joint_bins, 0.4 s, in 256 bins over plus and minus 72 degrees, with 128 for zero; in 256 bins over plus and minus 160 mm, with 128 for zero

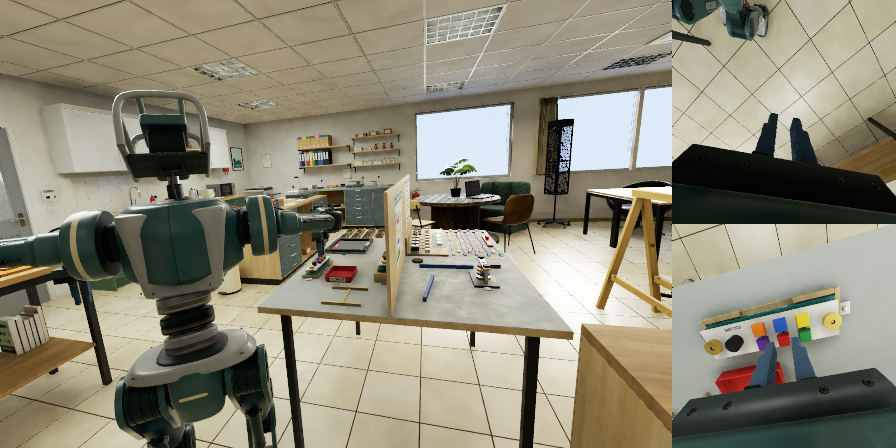R joints 74 58 -71 58 -100 90 123, 524 -508 81, 0 0 -100, 82 -57 0, 22. L joints 72 95 -76 130 -92 86 37, 301 380 113, 0 0 -100, -2 100 0, 19. Torso joints 412. Base. Camera -858 -164 492, 94 -29 -19, -31 -95 -7

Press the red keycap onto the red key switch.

129 128 128 128 128 130 128 51 128 128 128 128 128 128 128 44 128 128 128 128
